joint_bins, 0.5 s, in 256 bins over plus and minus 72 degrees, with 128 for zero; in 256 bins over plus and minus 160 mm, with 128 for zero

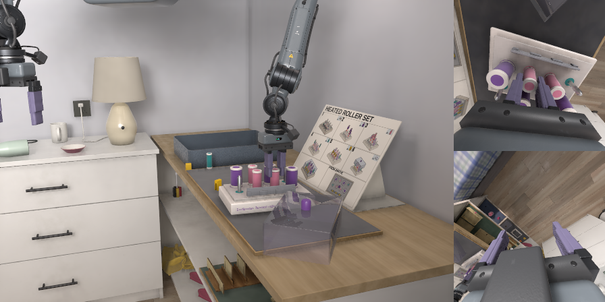R joints 77 10 -98 66 -75 -8 146, 531 -56 332, 0 0 -100, 0 -100 0, 94. L joints -5 76 -71 95 -14 -19 -60, 108 483 112, 0 0 -100, 50 -86 0, 29. Torso joints 712. Base. Camera 1366 611 484, -95 -21 -24, -21 98 -1

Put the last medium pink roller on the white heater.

128 128 128 128 128 128 128 255 128 127 128 128 128 128 128 118 128 128 128 128
